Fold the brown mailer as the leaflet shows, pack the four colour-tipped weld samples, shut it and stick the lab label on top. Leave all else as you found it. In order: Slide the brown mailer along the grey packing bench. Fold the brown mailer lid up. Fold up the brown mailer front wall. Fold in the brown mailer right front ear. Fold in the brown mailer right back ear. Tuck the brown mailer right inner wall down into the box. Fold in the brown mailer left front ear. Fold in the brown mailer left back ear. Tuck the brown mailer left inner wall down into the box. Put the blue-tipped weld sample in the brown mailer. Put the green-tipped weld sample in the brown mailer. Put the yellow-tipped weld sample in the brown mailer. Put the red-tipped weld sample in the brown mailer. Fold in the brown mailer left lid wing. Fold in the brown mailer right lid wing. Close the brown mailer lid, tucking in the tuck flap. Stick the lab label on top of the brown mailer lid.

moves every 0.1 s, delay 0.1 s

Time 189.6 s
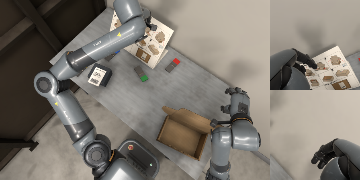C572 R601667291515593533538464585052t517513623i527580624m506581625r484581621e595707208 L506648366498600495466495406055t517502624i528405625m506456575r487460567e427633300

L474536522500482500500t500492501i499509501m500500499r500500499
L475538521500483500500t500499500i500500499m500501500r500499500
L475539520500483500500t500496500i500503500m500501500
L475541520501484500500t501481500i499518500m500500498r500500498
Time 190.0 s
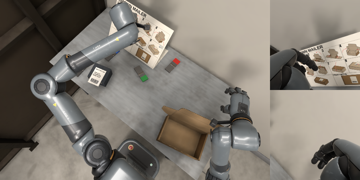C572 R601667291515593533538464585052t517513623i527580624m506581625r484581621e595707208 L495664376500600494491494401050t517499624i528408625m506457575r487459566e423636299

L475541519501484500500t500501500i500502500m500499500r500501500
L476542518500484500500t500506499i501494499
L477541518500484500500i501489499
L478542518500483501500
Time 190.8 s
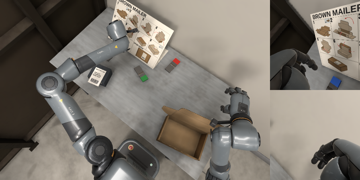C572 R601667292515593533538464585052t517513623i527580624m506581625r484581621e595707208 L476701391502600495540494408051t517500624i528408625m506456575r487460566e424643301

L480545514500483500500
L481545513500483500500
L482545512501482500500
L483545510501482500500
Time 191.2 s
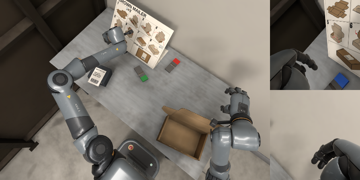C572 R601667292515593533538464585052t517513623i527580624m506581625r484581621e595707208 L467721397504600495562494422051t517500624i528408625m506456575r487460566e429650306

L485544508501482500500
L487542507501482500500e520519512
L489540505500483500500e521520511
L493525503500489501500e515514507
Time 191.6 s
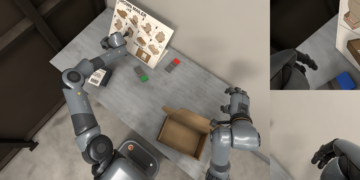C572 R601667292515593533538464585052t517513623i527580624m506581625r484581621e595707208 L461739401505600497581494441051t517500624i528408625m506456575r487460566e438659311

L498509500
hold
hold
hold
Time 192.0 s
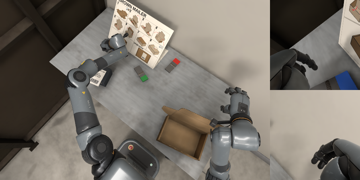C572 R601667291515593533538464585052t517513623i527580624m506581625r484581621e595707208 L461742401504600497583495444051t517500624i528408625m506456575r487460566e439660312

hold
L500508501t500497498i500505496
L500516500t500492493i499510489
L500520500t500489491i500507494
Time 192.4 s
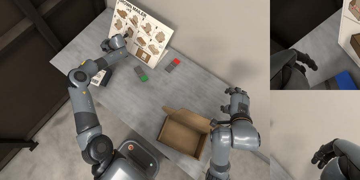C572 R601667291515593533538464585052t517513623i527580624m506581625r484581621e595707208 L461745401504600497583495444044t517495621i527415620m506456575r487460566e440662312

L500519500t500488499i499508500m500501499r500499499
L500516500t500501498i500501497m500501500r500499500
L500512500t500499497i500502498
L500510500t500488497i499511497m500500498r500500499
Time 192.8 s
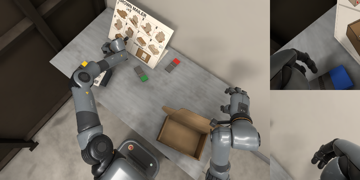C572 R601667292515593533538464585052t517513623i527580624m506581625r484581621e595707208 L461752401504600497583495444034t517489616i527420616m506457575r487459566e442666313

L500509500t500501497i500499497m500499500r500500501
L500507500t500499500i500501499r500501500
L500506500t501491498i500509497m500500498r500500498
L500505500t500502500i500499500m500500501r500500501
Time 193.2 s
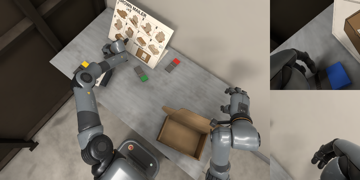C572 R601667292515593533538464585052t517513623i527580624m506581625r484581621e595707208 L461756401504600497583495444025t517483614i526425614m506456574r487460565e443668313

L500505499t500495499i500505498m500500499r500500499
L500505499t501492498i500507497m500500497r500500497
Lt501492498i500507497r500500497
Lt501494498i500505498m500500497r500500497
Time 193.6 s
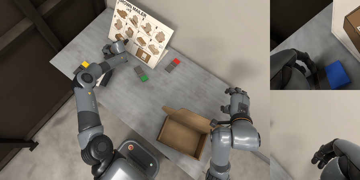C572 R601667291515593533538464585052t517513623i527580624m506581625r484581621e595707208 L461757401504600497583495444025t517482613i526426613m506456571r487460563e444668313

Lt501496499i500503499m500500497r500500497
Lt501496499i500504499m500500497
Lt501489498i499509497m500500497r500500497
L500502500t501487497i499511496m500500497
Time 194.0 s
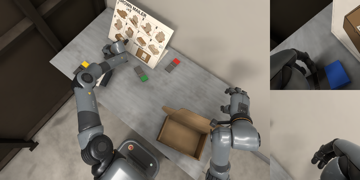C572 R601667291515593533538464585052t517513623i527580624m506581625r484581621e595707208 L461757401504600497583495444025t517482613i526426612m506456567r487460560e444668313

Lm500500497r500499498
Lt502488497i499511496
L500502500m500499498r500499499
Lt502484491i499515492r500499499
L500502500500501500500r500499499
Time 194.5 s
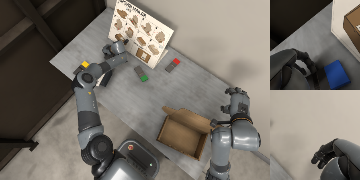C572 R601667291515593533538464585052t517513623i527580624m506581625r484581621e595707208 L461757401504600497583495444024t517482612i526427611m506455564r487459558e444669313

hold
hold
L500501500t502485496i499513494
hold
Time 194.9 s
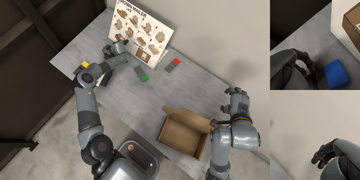C572 R601667292515593533538464585052t517513623i527580624m506581625r484581621e595707208 L461758401504600497583495444024t516481608i526427609m506455563r486458557e444669313

L501502500
hold
L500502500
hold
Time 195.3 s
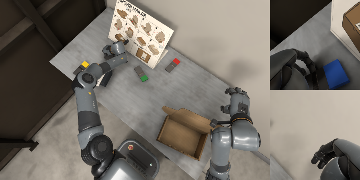C572 R601667291515593533538464585052t517513623i527580624m506581625r484581621e595707208 L461758401504600497583495444024t516481608i526427608m506455563r486458557e444669313

L500502500
hold
L500503500
hold
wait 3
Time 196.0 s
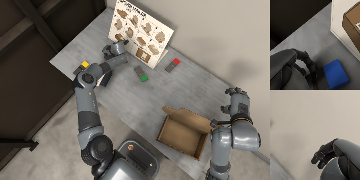C572 R601667291515593533538464585052t517513623i527580624m506581625r484581621e595707208 L461758401504600498583496444024t516481608i526427608m506455563r486458557e444669313

hold
R517512502500499500500 L501498500
R534524503499498500500 L501494500
R542529501499496501500 L500488500t504485496
R542529497499496501500 L501481500
